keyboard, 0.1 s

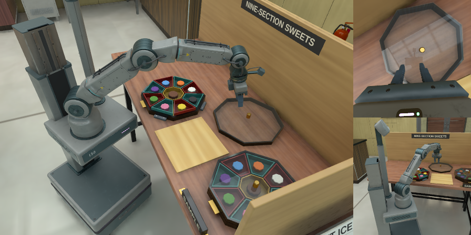R 296 699 850, 22 98 2, 1 2 -100, 39. Base. Camera 790, 2 69 72, 100 -3 0

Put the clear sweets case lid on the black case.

> d9 f2 s8 q1 l1
